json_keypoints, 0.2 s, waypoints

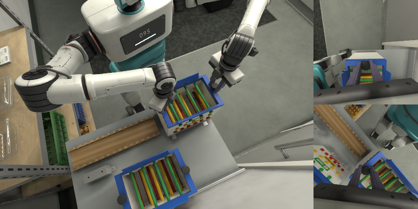R 390 -85 269, -1 -1 -100, -48 88 0, 30. L 442 161 269, 0 0 -100, 100 -8 0, 30. Base. Camera 589 -220 912, -33 18 -93, 56 82 -4
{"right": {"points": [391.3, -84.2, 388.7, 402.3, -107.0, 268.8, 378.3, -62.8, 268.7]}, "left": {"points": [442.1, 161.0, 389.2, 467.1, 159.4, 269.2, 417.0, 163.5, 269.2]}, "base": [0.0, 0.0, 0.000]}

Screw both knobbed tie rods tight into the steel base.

{"right": {"points": [391.1, -83.0, 387.7, 392.1, -103.5, 267.8, 390.7, -63.2, 267.7]}, "left": {"points": [441.7, 160.0, 389.2, 459.4, 149.7, 269.3, 424.9, 170.5, 269.1]}, "base": [0.2, 0.0, 0.000]}
